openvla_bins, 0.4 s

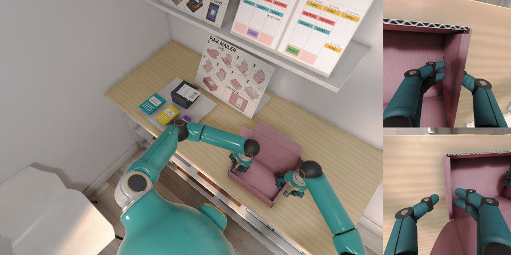R 395 255 1096, -2 46 89, -75 -60 29, 31, tips 0 -25 145, 12 23 146, -12 24 146. L 218 178 1254, -7 41 91, -76 -62 22, 4, tips 0 12 144, 12 -10 145, -12 -9 144. Base. Camera 1190, -9 -54 -84

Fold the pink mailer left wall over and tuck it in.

128 128 128 128 128 128 63 128 128 128 128 128 128 128 128 128 128 128 128 128 128 128 0 128 128 128 128 128 128 128 128 128 150 178 128
